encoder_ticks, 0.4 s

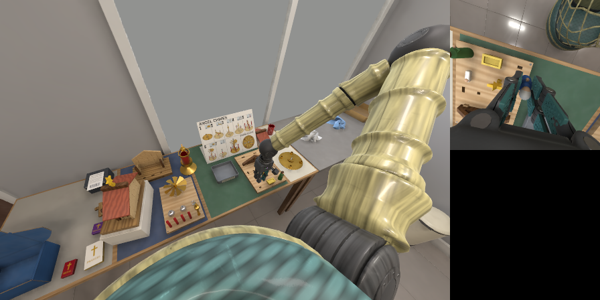R joints 147 59 -11 132 -103 -37 -119, 439 -455 110, 1 0 -100, 10 99 1, 21. Torso joints 793. Base. Camera 119 -42 825, 60 -35 -72, -50 -86 0
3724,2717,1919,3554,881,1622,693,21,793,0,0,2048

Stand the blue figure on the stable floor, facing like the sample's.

3652,2627,2103,3556,995,1585,744,0,794,0,0,2048
